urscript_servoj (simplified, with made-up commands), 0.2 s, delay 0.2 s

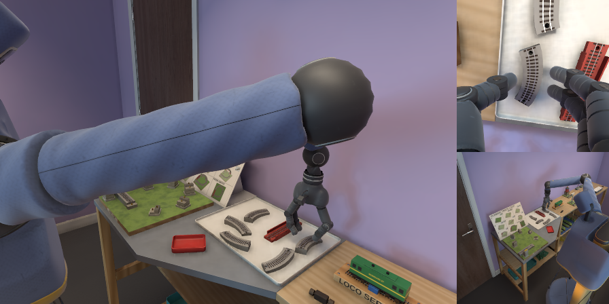R joints 117 46 -126 94 -73 17 38, 810 -409 62, 0 0 -100, -11 99 0, 46, tips 0 -35 176, 15 34 178, -15 34 178. Torso joints 604. Camera 98 -824 566, 63 72 -29, 76 -66 2
servoj([2.0485, 0.8055, -2.2029, 1.6430, -1.2734, 0.2999, 0.6643])
rq_move(178)
set_thumb([0.000, -0.035, 0.176])
set_index([0.015, 0.034, 0.178])
set_middle([-0.015, 0.034, 0.178])
set_torso([0.604])

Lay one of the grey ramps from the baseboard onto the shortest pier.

servoj([2.0073, 0.8067, -2.2016, 1.6384, -1.2458, 0.2734, 0.6586])
set_middle([-0.015, 0.033, 0.178])
